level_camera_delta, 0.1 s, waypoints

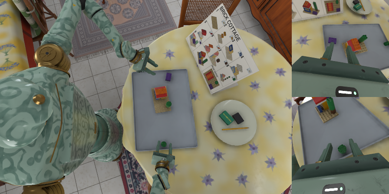R 110 977 -17, 17 61 77, 98 -1 -21, 54. L 53 880 385, 74 64 -21, -27 -1 -96, 40. Base. Camera 1039, 1 97 25, 100 -1 0

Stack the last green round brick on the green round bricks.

R500502500501499499500 L500500500500498500500 B501500501
